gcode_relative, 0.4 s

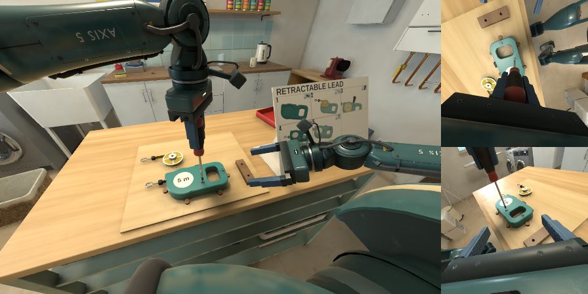R 338 -227 108, 51 77 -38, 83 -56 -1, 110. L 389 -89 200, 0 0 -100, -80 60 0, 29. Base. Camera 109 -33 399, 73 -30 -62, -38 -93 0

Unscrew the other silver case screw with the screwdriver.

T2 G91 G1 X-0.2 Y-0.6 Z0.0 A0.4 B0.1 C-48.2 S0.4
